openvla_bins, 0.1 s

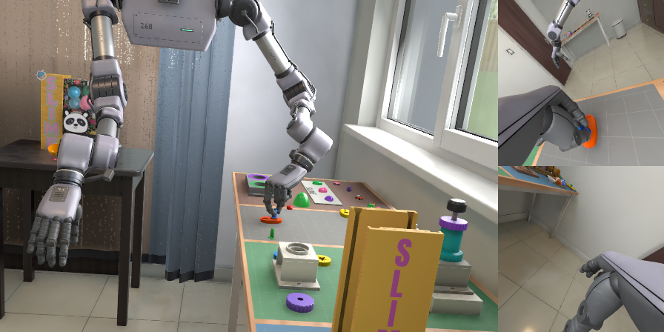R -396 180 1038, -10 97 22, 5 23 -97, 96, tips 15 -12 123, 26 105 124, 5 106 125, -16 106 122, -40 102 103. L 73 124 1357, -13 97 19, 82 0 57, 5, tips 15 -36 125, 21 -56 126, 5 -58 125, -12 -42 56, -28 -39 52. Base. Camera 450, 10 -97 -22

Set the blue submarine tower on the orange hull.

128 128 128 128 128 128 255 128 128 128 128 128 128 128 128 128 128 128 128 128 128 128 128 129 128 128 128 127 0 128 128 128 128 128 128 128 128 128 128 128 128 128 128 128 128 128 128
